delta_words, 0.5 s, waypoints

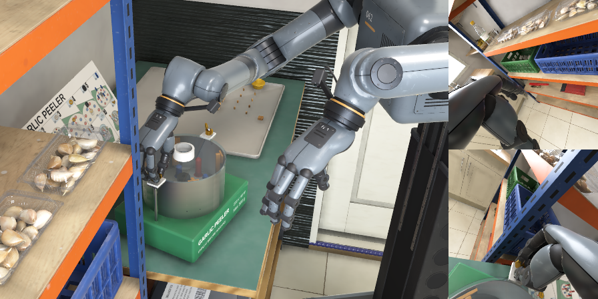R -123 752 1061, -3 100 -5, -60 -6 -79, 5, tips 17 34 123, 24 54 124, 6 58 124, -14 43 56. L 136 573 757, 0 100 1, 77 -1 64, 96, tips 17 13 122, 29 -106 123, 6 -107 125, -18 -107 121. Base. Camera 958, 2 54 84, 100 -3 0

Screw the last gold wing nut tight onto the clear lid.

R left 2 down 2 near 1 cw 29 close 5t500522491i500493497m500484491r500500500 L right 0 tipaway 0 B500500500
